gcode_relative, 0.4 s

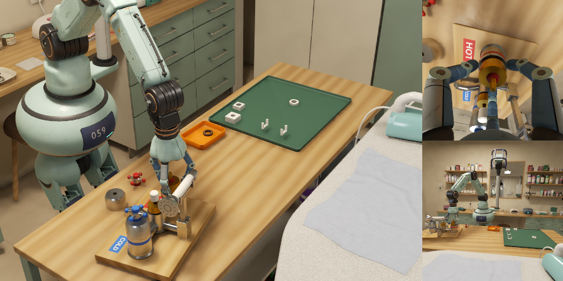R 533 -157 110, 0 0 -100, 100 -8 0, 54, tips 0 -35 147, 31 17 147, -31 17 147. Base. Camera 1333 -1040 996, -51 67 -54, 81 59 -2

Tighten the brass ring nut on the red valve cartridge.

G91 G1 X0.0 Y0.0 Z0.0 A0.0 B-0.1 C48.1 S54.6
